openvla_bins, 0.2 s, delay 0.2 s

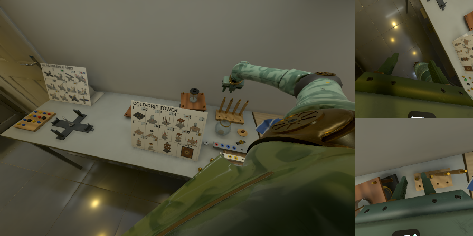R 330 -182 780, 8 24 97, 98 15 -12, 37. L -497 176 99, -22 38 90, 81 -44 38, 78. Base. Head -36 49. Camera 691, 0 -66 -75

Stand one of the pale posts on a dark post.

128 129 128 128 128 128 85 128 128 128 128 128 128 180 128 128 128 128 128
